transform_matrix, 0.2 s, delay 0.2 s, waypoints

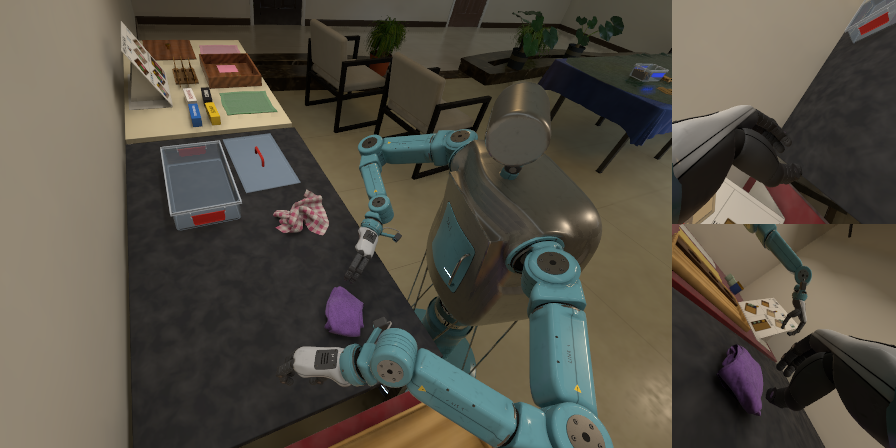R 437 47 93, 43 44 -79, 29 76 58, 30, tips 15 24 124, 21 69 125, 4 69 125. L 590 344 164, 20 -4 -98, -96 19 -20, 30, tips 15 -24 124, 21 -69 125, 4 -69 125. Base. Camera 636 609 850, -16 -70 -69, -99 11 12
right matrix: -0.854 0.288 0.434 0.437 0.479 0.761 0.437 0.047 -0.205 0.581 -0.788 0.093; gripper: 0.030; thumb: 0.015 0.024 0.124; index: 0.021 0.069 0.125; middle: 0.004 0.069 0.125
left matrix: -0.197 -0.961 0.196 0.590 -0.980 0.193 -0.040 0.344 0.001 -0.200 -0.980 0.164; gripper: 0.030; thumb: 0.015 -0.024 0.124; index: 0.021 -0.069 0.125; middle: 0.004 -0.069 0.125
base: 0.000 0.000 0.000

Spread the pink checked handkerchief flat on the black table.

right matrix: -0.727 0.537 0.428 0.438 0.677 0.667 0.312 0.012 -0.118 0.517 -0.848 0.136; thumb: 0.015 0.024 0.125; index: 0.021 0.070 0.125
left matrix: -0.197 -0.961 0.196 0.586 -0.980 0.193 -0.040 0.331 0.000 -0.200 -0.980 0.164; index: 0.022 -0.069 0.125; middle: 0.004 -0.070 0.125
